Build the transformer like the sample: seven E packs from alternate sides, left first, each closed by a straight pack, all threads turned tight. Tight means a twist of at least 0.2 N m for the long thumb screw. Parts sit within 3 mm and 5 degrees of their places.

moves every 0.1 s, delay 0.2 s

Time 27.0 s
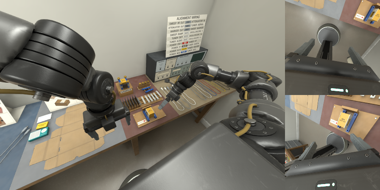C545 R528624347444579476533548581110e620566337 L475588292500600500588500547110e421490273 E472545

R463494483510478501500e460488529
R469494485511478499500e460483526
R475495487512479498500e461479523
R480495489512481497500e463473520
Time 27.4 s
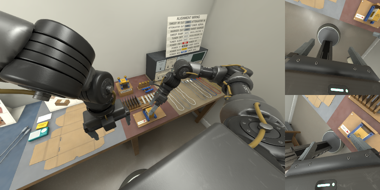C545 R511622340452582470503536593110e603562349 L475588292500600500588500547110e421490273 E472545

R485494492512482496500e465471517
R490494495512483495500e467471513
R493495497511484495500e469469509
R496495500511486495500e473469506
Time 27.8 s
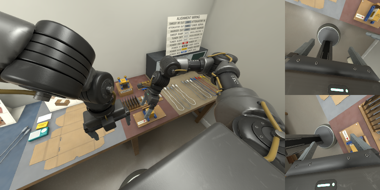C545 R503620336464589473477520595110e588550356 L475588292500600500588500547110e422490273 E472545

R498495502511488495500e475469503
R500495504510489495500e478471501
R502495505509490495500e481474499
R503495505508492495500e483476498
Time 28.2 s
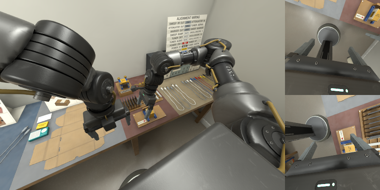C545 R502618336476595482460507591110e577537358 L475588292500600500588500547110e421490273 E472545

R503495505507493496500e485478497
R503496505506495496500e488482498
R503497504505496497500e491487498
R502497503504497498500e493491498
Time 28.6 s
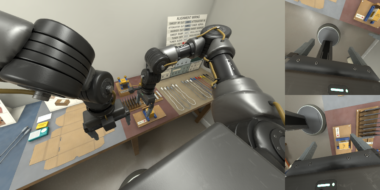C545 R503616339484598491449500586110e571528357 L475588292500600500588500547110e421490273 E472545

R501498502502498499500
hold
R500500500
hold
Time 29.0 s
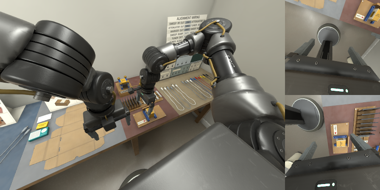C545 R504615340487599494446498584110e569526357 L475588292500600500588500547110e421490273 E472545

hold
B500500499
B500500494
B500500486
B500500475
R502500500 B500500466
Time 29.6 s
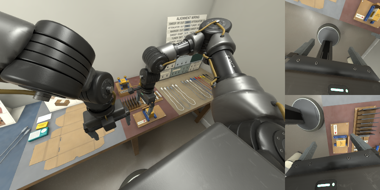C545 R504615340487599494446498584110e570526356 L475588292500600500588500547110e422490273 E472545

L502500500 B500500458
B500500450
B500500443
B500500436
